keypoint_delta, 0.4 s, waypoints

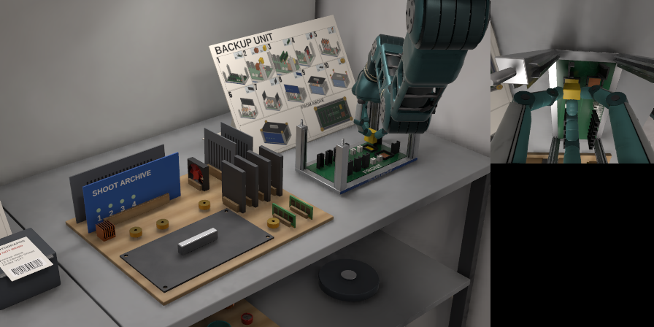R 300 751 1605, 0 100 0, 21 0 -98, 16, tips 0 -23 151, 18 11 151, -4 2 147. Base. Camera 816, 0 46 89, 100 1 0

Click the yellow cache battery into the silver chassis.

R501504501503500484496500515t501519491i479480485m504498498 B500500500
